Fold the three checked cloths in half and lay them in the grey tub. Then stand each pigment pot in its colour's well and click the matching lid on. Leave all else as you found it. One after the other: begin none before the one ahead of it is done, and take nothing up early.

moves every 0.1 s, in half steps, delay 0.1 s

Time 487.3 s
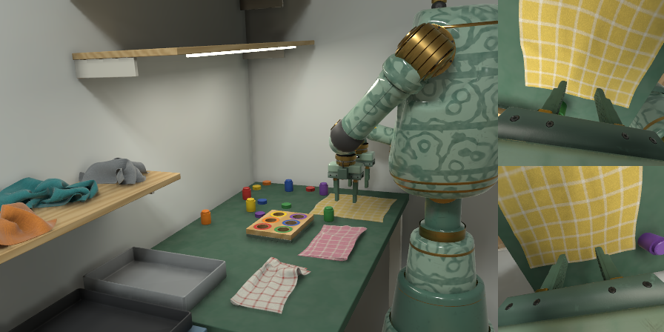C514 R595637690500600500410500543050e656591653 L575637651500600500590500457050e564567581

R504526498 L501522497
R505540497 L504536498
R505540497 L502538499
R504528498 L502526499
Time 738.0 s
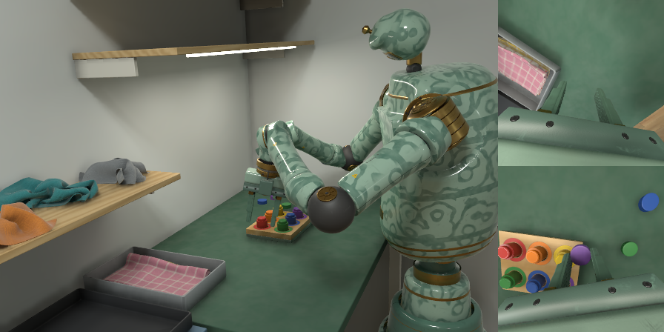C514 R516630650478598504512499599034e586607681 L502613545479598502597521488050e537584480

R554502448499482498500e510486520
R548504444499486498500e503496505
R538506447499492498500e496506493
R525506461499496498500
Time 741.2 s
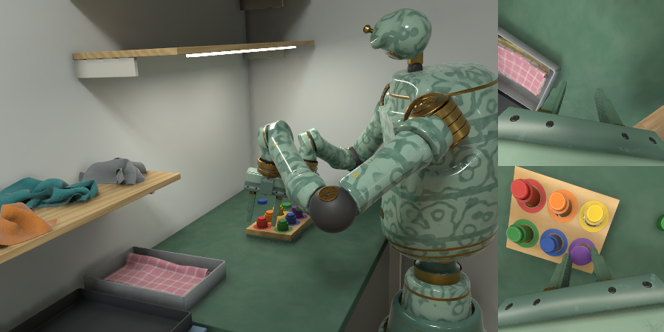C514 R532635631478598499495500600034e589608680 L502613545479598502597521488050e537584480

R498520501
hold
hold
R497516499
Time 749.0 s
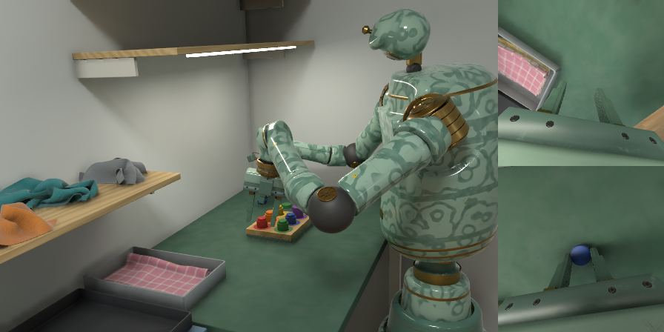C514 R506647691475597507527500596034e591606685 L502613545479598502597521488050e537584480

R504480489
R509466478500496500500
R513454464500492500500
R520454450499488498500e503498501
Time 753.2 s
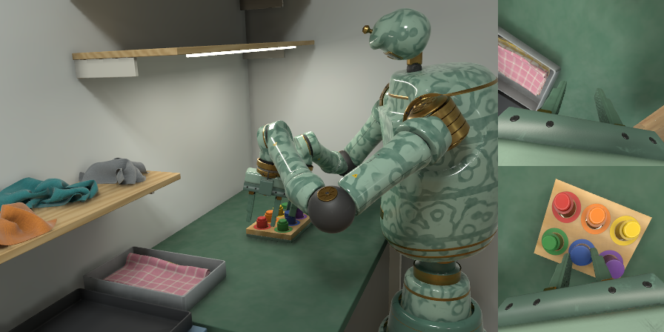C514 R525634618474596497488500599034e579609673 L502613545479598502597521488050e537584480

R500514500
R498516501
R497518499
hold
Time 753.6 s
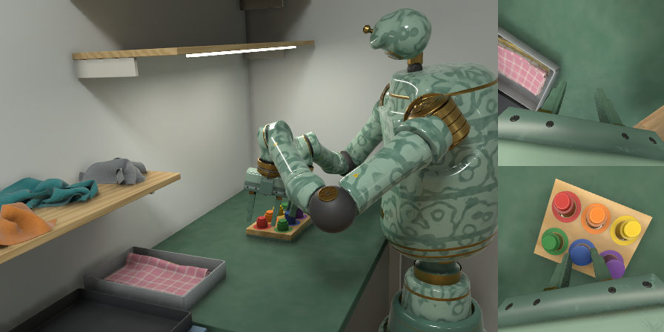C514 R525634618473596497488500599034e580610672 L502613545479598502597521488050e537584480

hold
R498514501
R498510501
R500504500
R500498500
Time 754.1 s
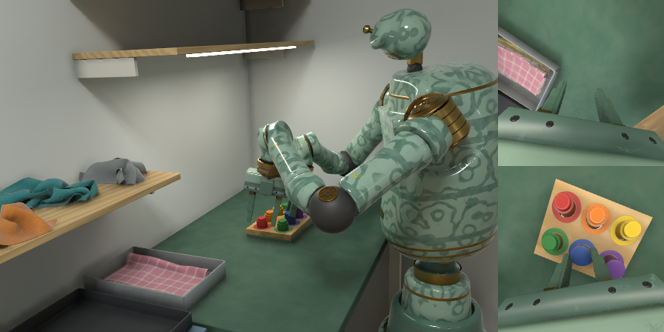C514 R525634617473596497488500599034e580610673 L502613545479598502597521488050e537584480

R500494500
R501490502
hold
hold
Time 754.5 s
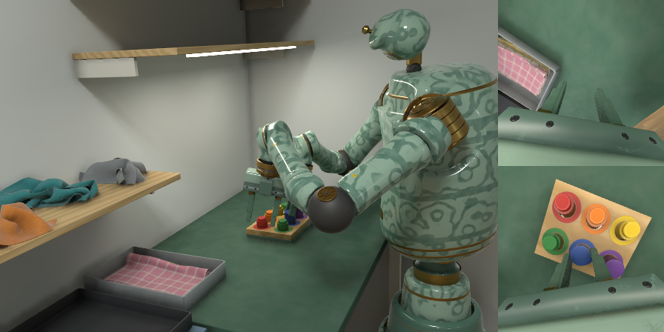C514 R525633618474597497488500599034e579609673 L502613545479598502597521488050e537584480

hold
R500502500
R500504500
R500506500e505508493
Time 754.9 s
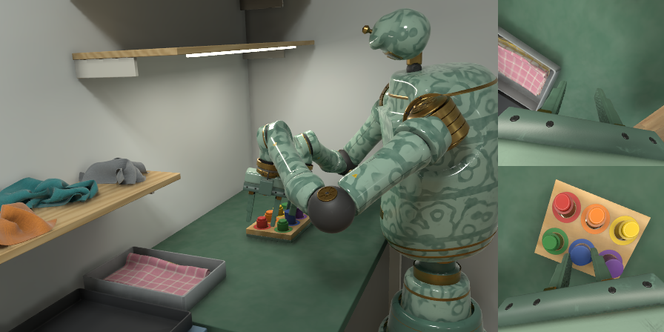C514 R525633618474597497488500599034e579609673 L502613545479598502597521488050e537584480

R500506500e507510492
hold
hold
R500502500500500500514
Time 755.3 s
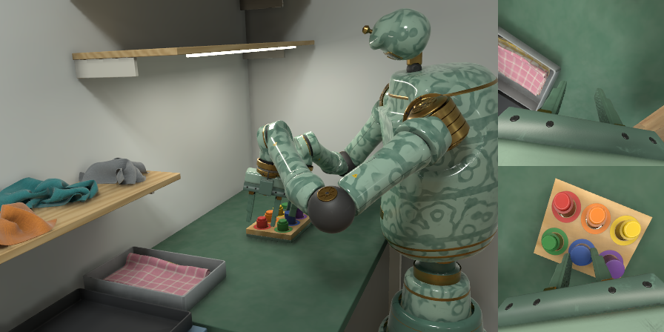C514 R525634618474596497488500599034e580610672 L502613545479598502597521488050e537584480

hold
hold
hold
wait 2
R499492503
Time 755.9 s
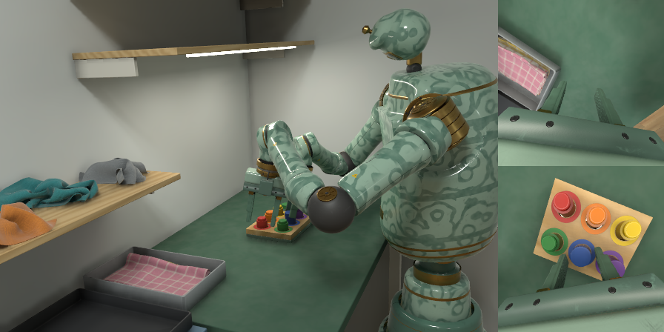C514 R525635618474597497488500599048e580610672 L502613545479598502597521488050e537584480

R496484509
R489476523499502503500
R482472536501504506503
R473476549500506509500
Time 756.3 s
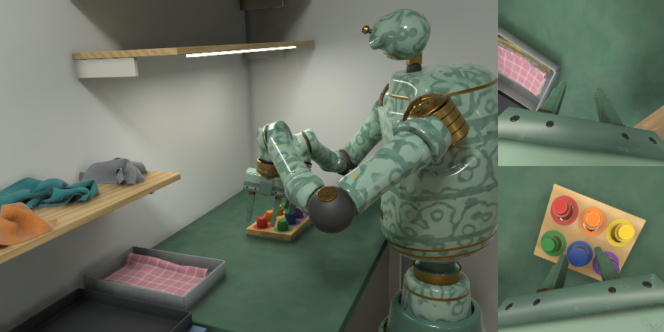C514 R524631620473596497489500599048e579608674 L502613545479598502597521488050e537584480

R465484560499506512500
R463492568499508512500e535504520
R464496572499508512500
R466498575500512509500
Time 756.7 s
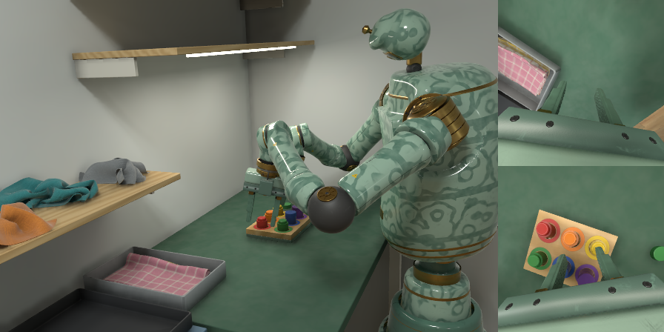C514 R517628633466594498494500600051e583606679 L502613545479598502597521488050e537584480

R469500576501516506500
R472500577500518504500
R472500577500520504500
R473502576502518504500e508494512
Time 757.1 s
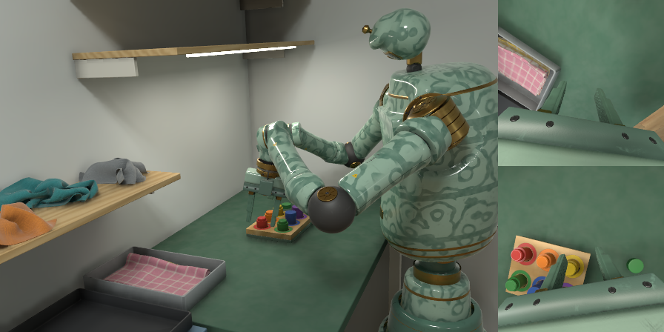C514 R510628650462592502505500600051e588604685 L502613545479598502597521488050e537584480

R472502579502518504500e507496510
R475502580501518502500e505492511
R480502580501520502500
R485504577501518502500
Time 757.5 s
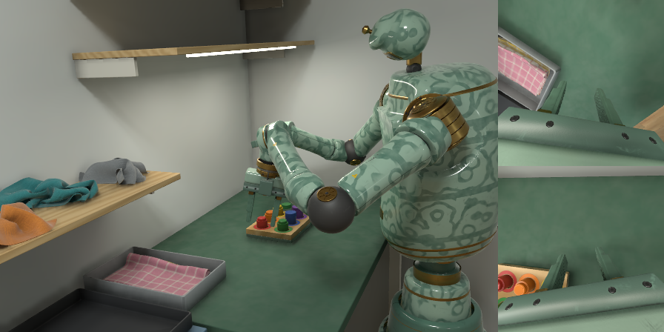C514 R504629667461592508519500598051e589603687 L502613545479598502597521488050e537584480

R488504578500516500500
R489506580500514500500
R491508581500514500500
R494506581500516500500
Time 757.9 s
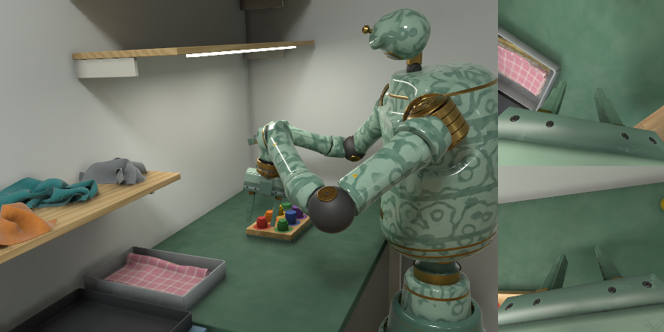C514 R501630682462592512530500596051e590600690 L502613545479598502597521488050e537584480

R494506581499516498500
R494506581499514498500
R496508581502514499500
R498506580502514499500
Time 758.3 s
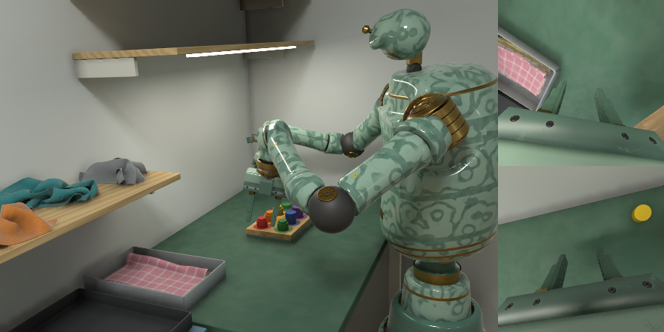C514 R500632703465593515541501591051e589597692 L502613545479598502597521488050e537584480

R500506580500514500500
R507506581500514500500
R514508580502512499500
R514506576503512501500
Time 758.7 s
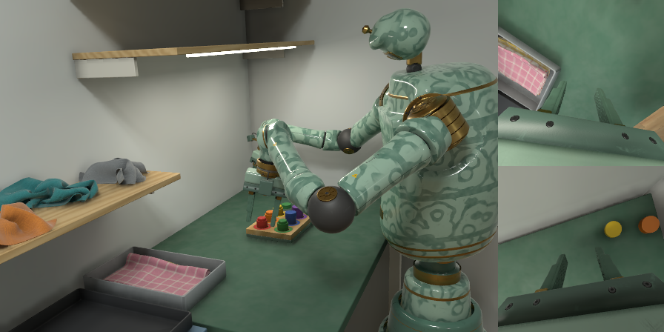C514 R500634720468593518551500586051e587593694 L502613545479598502597521488050e537584480

R515504571501512502500
R513504552501508502500
R509502531
R505500515502502499500
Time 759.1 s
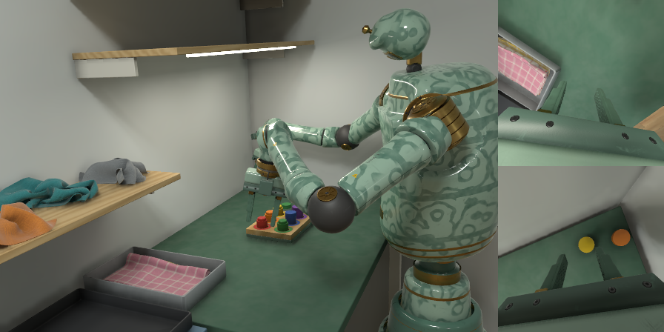C514 R503636735469593521557500582051e586590695 L502613545479598502597521488050e537584480

hold
hold
R500504500
R498512501
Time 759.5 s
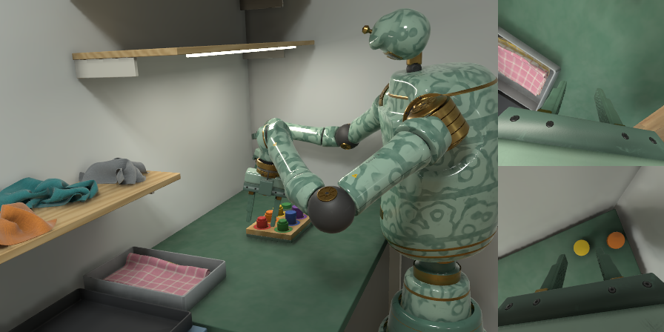C514 R503636737470593522558500582051e586590696 L502613545479598502597521488050e537584480

R495522503
R493530504
R493532504
R496532504
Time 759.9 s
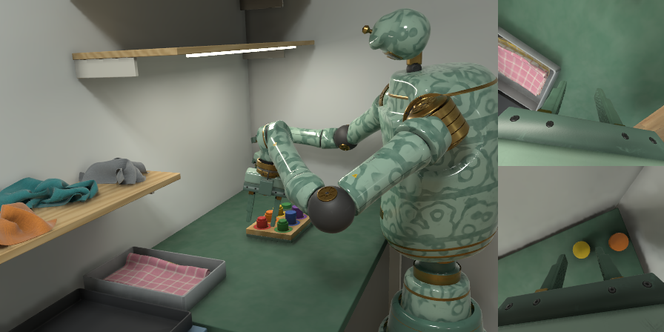C514 R502641738470593522558500582051e584591694 L502613545479598502597521488050e537584480

R496524502
R496514502
hold
R500500500
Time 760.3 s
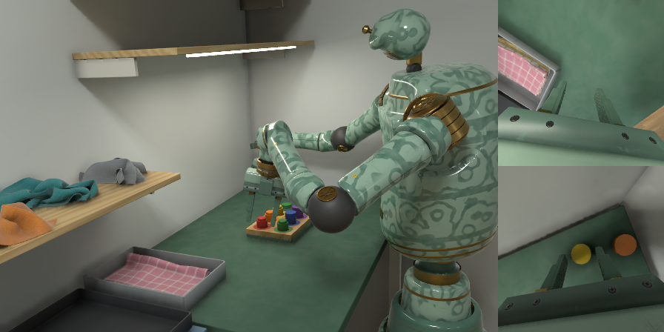C514 R501647738470593522558500582051e582592693 L502613545479598502597521488050e537584480

hold
hold
R502500499500500500493
R504502498500500500487
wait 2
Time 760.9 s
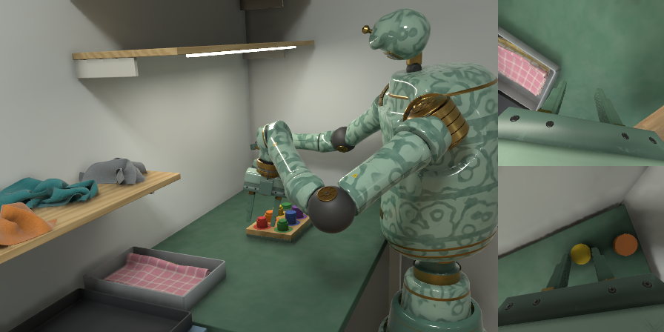C514 R502647738470593522558500582038e582592692 L502613545479598502597521488050e537584480

R500498500500500500462
hold
hold
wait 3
R502490495
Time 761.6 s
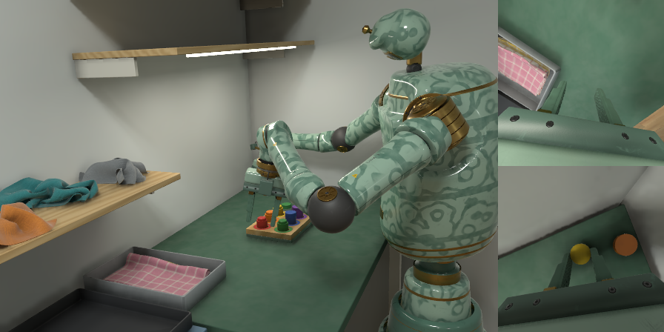C514 R502647738470593522558500582034e582592692 L502613545479598502597521488050e537584480

R500480487
R499470471500496500500
R499464453500492500500
R500464437498488501500
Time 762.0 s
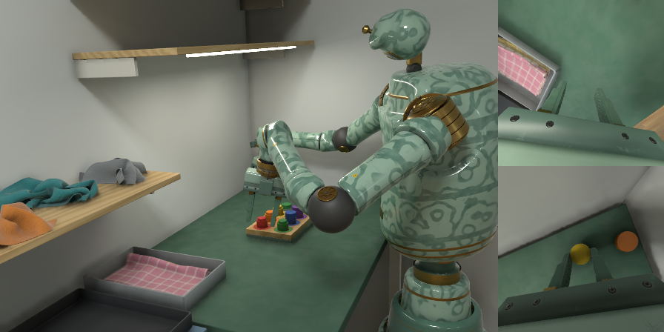C514 R501643735469593522557499582034e584592693 L502613545479598502597521488050e537584480

R501470426498486501500
R503476418499486498500
R507482416499486498500
R509486415497488499500
